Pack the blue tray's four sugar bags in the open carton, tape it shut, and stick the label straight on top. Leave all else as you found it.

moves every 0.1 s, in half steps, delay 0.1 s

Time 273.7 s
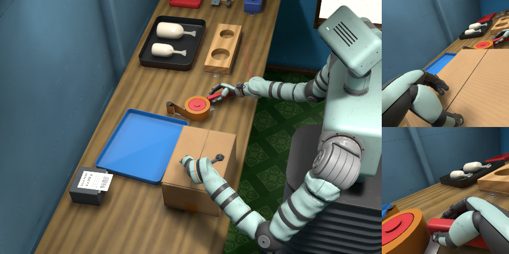C547 R505892649420547463458500591016t513524604i517553605m504553605e603844604 L487860528521593530574505433049t513491605i518430606m504429605e543838446

hold
Rm500490496
R500488500
R501458502 Lt499498500
R500430500 Lm499500501
R503418495501498502500
R505418495502494499500
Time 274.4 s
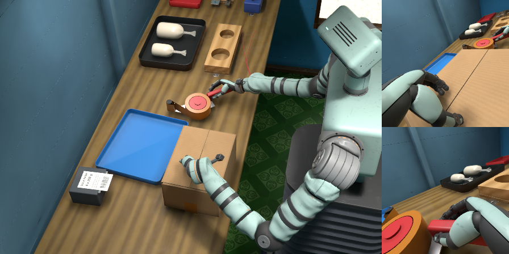C547 R504885649420548463458500591016t509524604i518552605m503554605e609842609 L487860528521593531574505433049t513491605i518430606m504430605e543838446

R504430499509480489500 Lt500499500
R504446501518464483500t508528489i499485494
R508454500522456483500
R511454501523454487500
R513454501524452489500 Lm500500501
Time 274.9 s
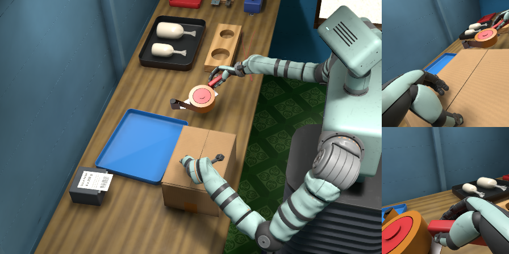C547 R506869649436562454438494578016t510524604i517552605m503554605e615835621 L487860528521593531574505433049t512491604i518430606m503430605e543838446

R515456500523452494500t509529488
R515454500524452497500 Lt500499500
R516454500525452499500 Lt500499500
R517454501525452501500 Lt500500501m500499501
R517454501526452505500 Lt500501500
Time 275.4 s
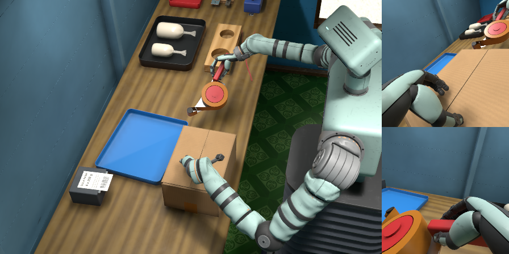C547 R511859649464578449410485541016t511524604i517552605m503554605e614824631 L487860528521593530574505433049t513491604i518430606m504430605e543838446

R519456501525452508500
R519458503526454509500
R519458503527454509500
R519458503528454511500
R520460505529456513500
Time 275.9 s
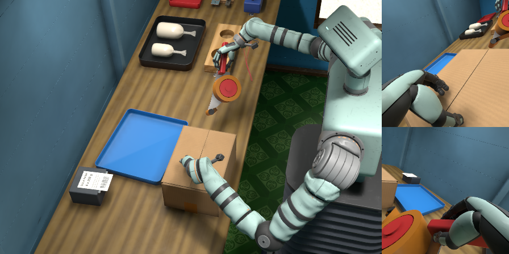C547 R517850650480589460403475493016t512524604i517552605m503553605e611818636 L487860528521593530574505433049t513491605i518430606m504430605e543838446

R521462507529458515500
R521462507527458515500 Lm499498501
R521464507529458515500
R521466507532458516500
R519466509532460518500
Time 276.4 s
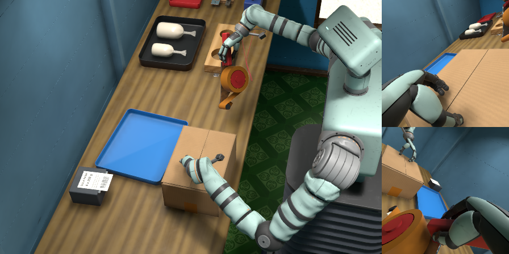C547 R522842653481595477417472452016t513524605i517553605m503553605e610813639 L487860528521593530574505433049t513491604i518430606m503430605e543838446

R517466510532460518500
R517468510532462516500t503528488i500483493m501491496
R518468512532464518500 Lt500502500
R518468512534464517500
R518468512534464517500
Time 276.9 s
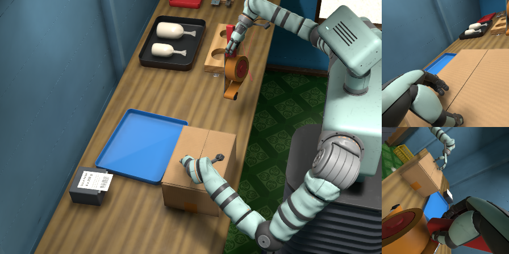C547 R527834657467594501450483415016t515524605i517553605m504552605e611809641 L487860528521593530574505433049t513491604i518430606m503430605e543838446

R515472510532468516500
R510482506519480509500 Lm500497501
Rt500528488m500492496
hold
hold
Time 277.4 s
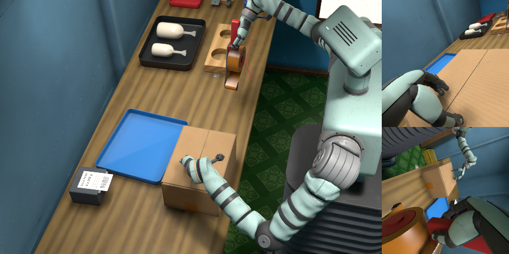C547 R529829660455588512472498404016t516524605i518553605m504552605e612807642 L487860528521593530574505433049t513491604i518430606m503430605e543838446

hold
R501494498 L504504501 B500501499
L505504503t500503500
L505504505 B500503500
Rt499528488m500492497 L506504507 B501504500
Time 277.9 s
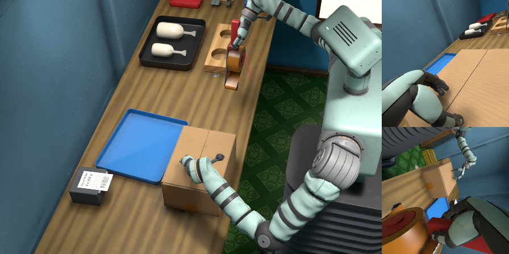C547 R529829660455589512471498404016t516524605i518553605m504552605e613807642 L487860528521593530574505433050t512492604i518430606m503430605e543838446

L508504506 B501504500
L508504508 B501505500
L510504512t500502500 B501507500
L510504512m500496500 B501507499
L510504512 B500508499
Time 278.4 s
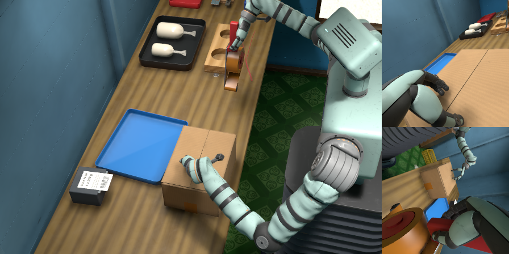C547 R528829658455589511471498404016t515524605i518553605m504553605e611807640 L487860528521593530574505433050t513493604i518430606m503430605e542838445

L511504516 B501509499
Rt499528488 L511502518m500496501 B501510500
L510502520t500502500 B501511500
L512504520 B501511499
L512502520 B502512499
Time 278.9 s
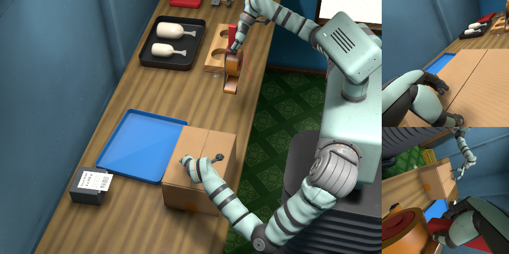C547 R527829653455589512471498404016t514524605i518553605m504553605e610807635 L487860528522593530573505432051t513492604i518430606m504429605e540839443

L512502521m500497502 B502513499
L513504523 B501513499
L513504523502498499500 B501514499
L515502525t499500501m499497502 B502514499
L516504527e509506526 B502515499
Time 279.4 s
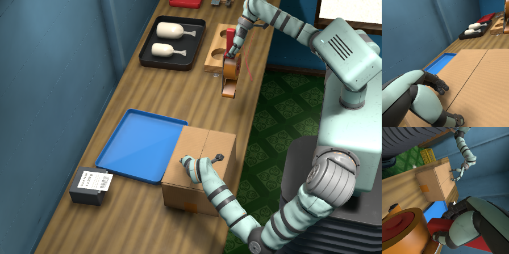C547 R524829646455589512471498404016t514524605i518553605m504553605e608807628 L487860528522593531574505433051t513493604i518430606m504429605e537839441

L514504527e510506528 B502515499
L516504527 B502516499
L516504529m499497501 B502516499
L514504529 B502516499
L514504529t500500499 B502516499
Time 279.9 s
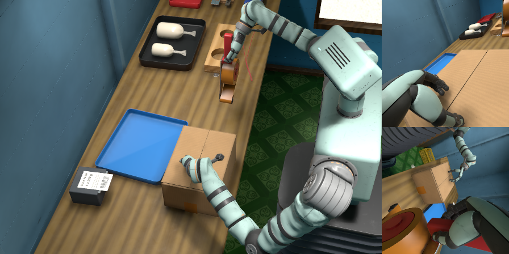C547 R522829639455589512470498405016t513524605i518553605m504553605e605807620 L487860528522593531574505432050t513493605i518430606m503430606e535840440

L514504529 B502517499
L516504529t500499499 B502517499
L514504529 B502517499
L514504529m500496501 B502517499
L514504529500498500500m500496500 B502517499
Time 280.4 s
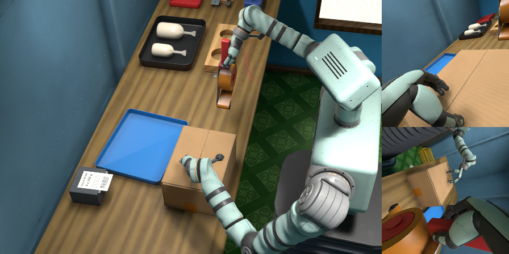C547 R519829630455589512470498405016t513524605i518553605m504553605e602807611 L487860528522593531573505432051t513493604i518430606m503430606e532840438

L514504529t499498500 B502516499
L514504527 B502516499
Rt499527488 L514502527 B502516499
L514502527 B502516499
L514502527t499498500 B501516499
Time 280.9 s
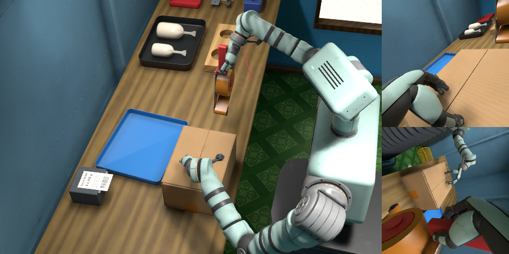C547 R516829622455589512470498405016t513524605i518553605m504553605e599807603 L487860528521593530573505432051t513493604i518430606m504429605e529839436

L511502526 B501515499
L513502523m499497502 B502514499
L513502523 B502514499
L511502524 B502514499
L510504522 B501513499
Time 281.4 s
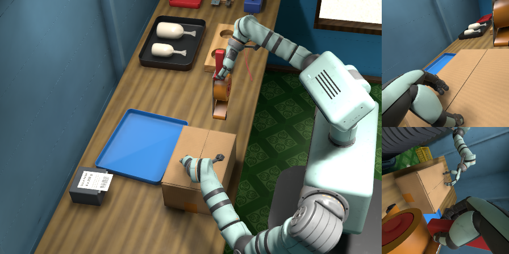C547 R513829615455589512469498405016t512524604i518553605m504553605e596807595 L488860528521593530573505432050t513492604i518430606m504428605e526838434

L510504520m499498501 B501512500
L512504520t498498501 B501512500
L509504518 B502511499
L509504516 B502510499
L506504515 B501509500
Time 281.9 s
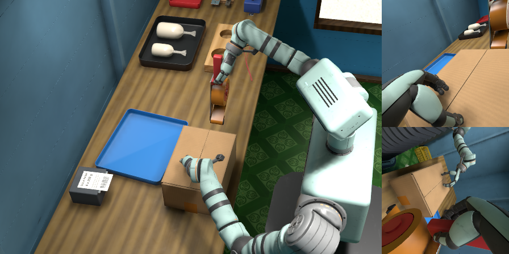C547 R511829609455589513469498405016t512524604i518553605m504553605e593807589 L488860528522593530573505432050t513492605i518430606m503428605e524836432

L506504513 B501509500
Rt502528489 L507504510m499498501 B501508499
L505504509502498499500t498498499 B501507499
L505504509t498499499 B500506500
L504504507 B500505500
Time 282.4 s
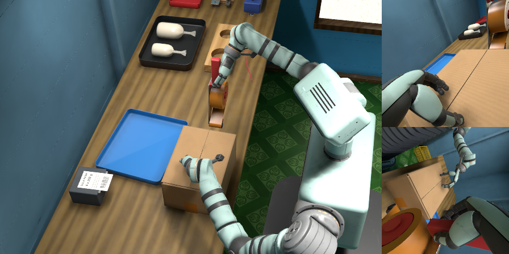C547 R509829605455589513469498405016t512524604i518553605m504553605e592807585 L487860528522593530573505432050t513492605i518430606m503429605e523835431

L503504503m499499501 B500503500
L502504501 B501502500
L502504501 B501502500
Lt497499500
hold
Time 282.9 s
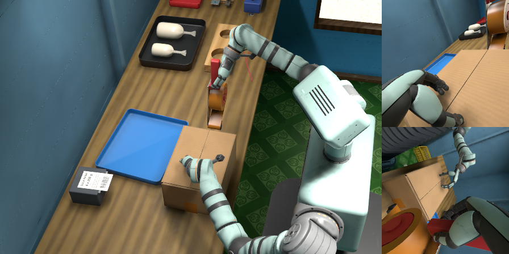C547 R508829603455589513469498405016t512524605i518553605m504553605e591807583 L487860528521593531573506432050t513492604i518430606m504429605e522835431

Lm499499501
hold
hold
R500494494 L499498498500500500500
R498496478 L499500498
R495498460499500502500 L501504498m499500500e490496494
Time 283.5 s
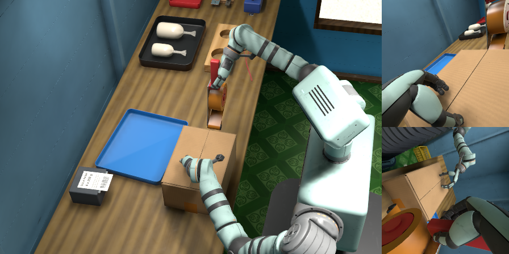C547 R508829603455589513469498405016t512524605i518553605m504553605e591807583 L487860528521593531573506432050t513492604i518430606m503429606e522835431

R493498454495502504500 Lm499499500
R494498456491504507500
R494496462485510513500t503528488 Lt498499500
R495494468478514517500
R496494470474516518500
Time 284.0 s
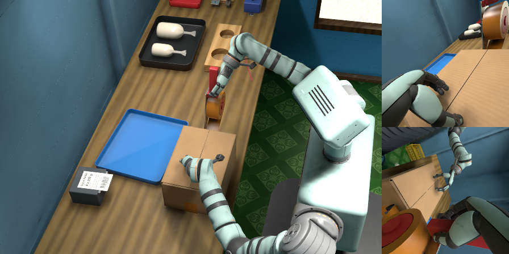C547 R506830592451587508465489407016t512524605i518553605m504554606e595813580 L487860528521593531573506432050t512492604i518430606m503429605e521834430

R494494471472516518500m500488494
R493494469472514518500t508526489
R494494471475514515500 Lm500500501
R498496480484508511500t515527489i499487494m499486493 Lt499500500
R501496487491502505500t519529489i499490496
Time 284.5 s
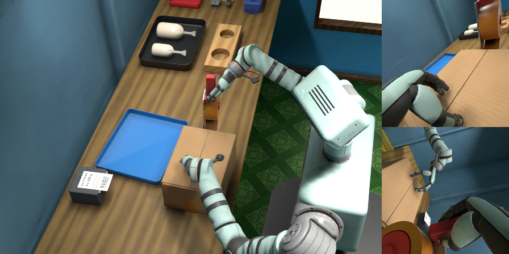C547 R504829585438578497456462419015t501524603i518548604m505556606e599824572 L487860528521593530573505432050t512492604i518430606m503429605e521834430

hold
Rt522530489 L501504498
Rt523530488i499492496
hold
R499492496t524531487m499486493
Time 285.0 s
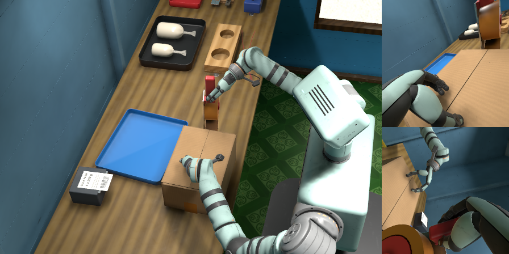C547 R504829584437577497455460420015t501524603i517547604m505555606e599825570 L487860528521593531573506432050t513492604i518430606m504429605e521834430

R499476496
R499458496497498503500 Lt499499500
R498450494
R496452493499498502500
R494464477508496498500
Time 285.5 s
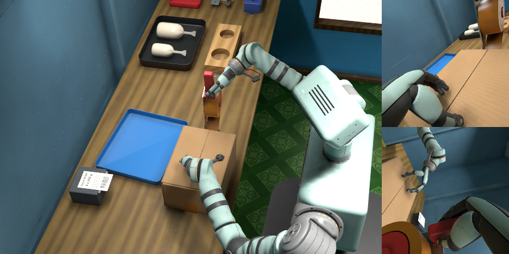C547 R504824584436577497456460420017t504523604i517549604m505556606e599822573 L487860528521593531573506432050t513492604i518430606m504429605e521834430

R489478460519492493500
R488486451526490491500e486488510
R488488449528490490500e484486511
R487488447526490491500
R487488447526488491500t518531487i499487495
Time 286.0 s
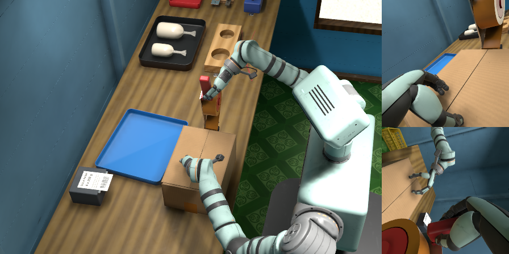C547 R501818577441580509458479412017t507523604i517550604m505556606e596817577 L487860528521593531573506432050t513492604i518430606m504429605e521834430

R488490449526488491500
R488492451526486489500
R491494455523484487500
R491496459523484487500
R491498459520488490500
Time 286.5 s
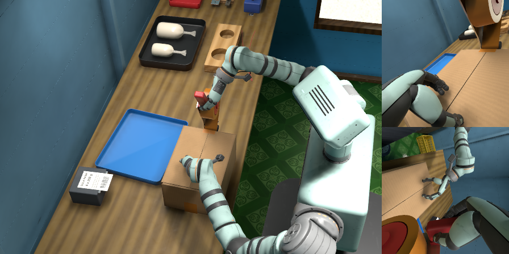C547 R498817565448581527468510406018t511523604i516552605m505555606e589808582 L487860528521593531573506432050t513492604i518430606m504429605e521834430

R489500455513492494500 Lm499500500
R489500453508496498500t513529487m499486493
R486498452502498499500e469508492
R486500452e468514490
R487500454498500501500e470512490 Lt499500501
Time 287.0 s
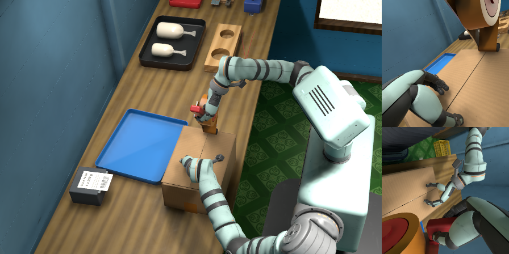C547 R495817554452579537477529407018t514524604i516553605m503555606e579804583 L487860528521593531573505432050t513492604i518430606m504429605e521834430

R488500456t511528488i501483493m501487493 Lm498501501
R487498454
R489500453
R487500454 Lm499501500
R486498452
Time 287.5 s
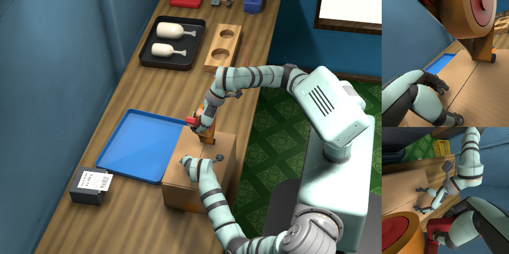C547 R491817540452579538477530407018t515524604i517554605m503555606e570805581 L487860528522593530573505432049t512491605i518430606m503429605e521834430

R487498454t509527488m500486493 Lt499501499
R492498471
hold
R501500498 Lt499501500
Lm500501501
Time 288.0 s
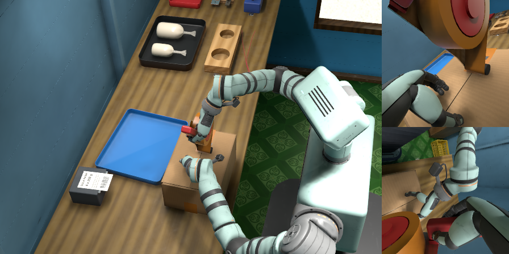C547 R489817532452579537477530407017t515525604i517554605m503555606e563805578 L487860528522593531573505432050t513492604i518430606m503429605e521834430

Rt508527489i500482493 L503500497502500501500t500498500i500502500m500503501
R498500494496498501500 L517482495507500510500t500492500i500507500m500508500e496508478
R497500488498494501500 L538464494514502521500t500488500i500512500m500512500e492512463
R498500486498492501500 L545468498518504526500t500488500i500512500m500513500e495514460
R500500485498494501500 L546484502518506528500t500496499i500504499m500502499e510518468
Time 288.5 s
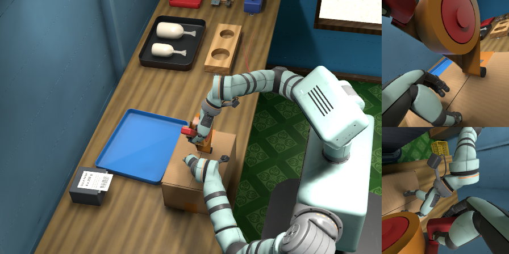C547 R488817530451579536479530407017t514525604i518554605m503555606e562805578 L491857528514593535572515432038t513486605i518435606m503436605e520836426

R498500486498494501500 L545494504519506530500t502479494i500514496m501508497e525522476
R498500484498494501500 L543498505521504529500t500499500i500503500m500503500e533522478
R495502474500496500500 L535506507518504526500t500500501m500503501
R489502461502498499500e469512478 L525512508515504525500t500496500i500503500m500502500
R487504454501498498500t507527490 L515522508515504523500t500503501i500498500m500500501
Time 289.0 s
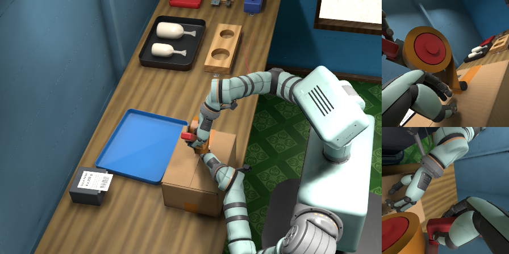C547 R488818527450579535484531406017t514524604i518554605m503555606e558805576 L501855529493587549562543434014t513472603i518447604m504445604e526841419

R486504450 L508526508514504521500i500498500
R486502450500500500500 L505516505508502514500t499505501m500499501
R488502451502500499500 L504506499
R488504451502500499500 Lt500506502
R488504451502500499500 Lt500508502
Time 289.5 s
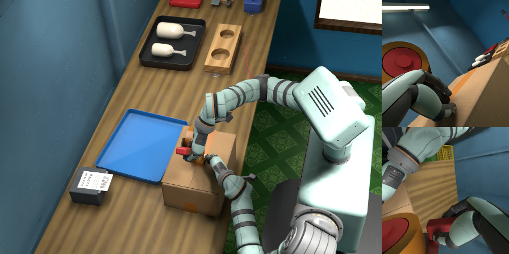C547 R484819514451578538485536408018t513524604i518553605m502555606e547804569 L504860532479579558551559438014t513472603i518445605m503445606e532844418

R487504454 Lt500509502
R487502454500500500500e471510464 Lt500511502
R489502453502500499500 Lt500512502
R488504451502498499500 Lt500513502
R488504451502498499500 Lt500514503
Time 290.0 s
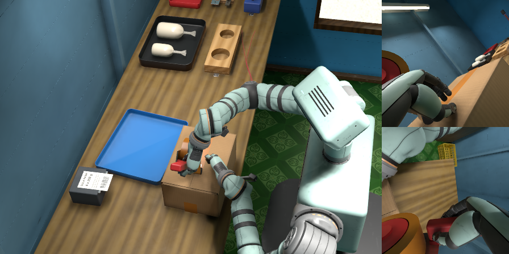C547 R480820500452577543486541410018t513524604i518553605m502555606e536804559 L504859532480578558551560438015t513472603i518444605m503445606e532844418

R488502451500500500500 Lt500515503
R489502453500500500500 Lt500516503
R489502455500500500500 L500504500499500498500
R494500471 Lt500517502
Rt507527489m501485492 Lt501518502
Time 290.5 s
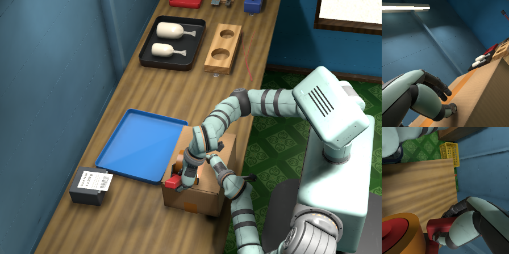C547 R476822489453575546486545412018t513524604i518553605m502555606e527801548 L503859532480578559551560438015t513472603i518444605m503445606e532844418

R502498499 Lt500519502
Lt500520502
R502498499498500501500 Lt501521502
R496502495508506500500
R492506488519512501500e476486467 Lt501522502
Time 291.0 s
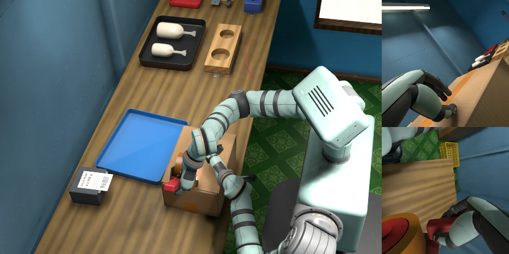C547 R476822486453575546486546412018t513524604i518553605m502555606e527801547 L503859532480578559551560438016t512473603i518444605m503445606e532844418

R492504488526510497500e472476460 Lt501523502
R497500490531506491500
R500498492530502489500t505526490 Lt501524502
R500500492530500488500 Lt501524502
R500500492532502487500t501527490m502489495 Lt501525502
